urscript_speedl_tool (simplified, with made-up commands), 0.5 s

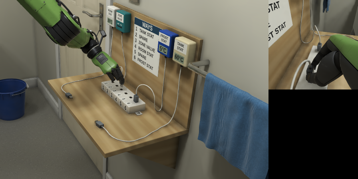R -26 538 1217, 50 83 24, 48 -3 -88, 5, tips 15 33 124, 15 61 125, 6 45 63, -10 43 56. Camera 621, 2 43 90, 100 -6 0

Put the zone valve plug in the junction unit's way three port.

speedl(in_tool([-0.004, -0.002, 0.008, 0.01, 0.00, 0.01]), a=5)
rq_move(255)
set_thumb([0.000, 0.000, 0.000])
set_index([0.000, 0.000, 0.000])
set_middle([0.000, 0.000, 0.000])
set_ring([0.000, 0.000, 0.000])
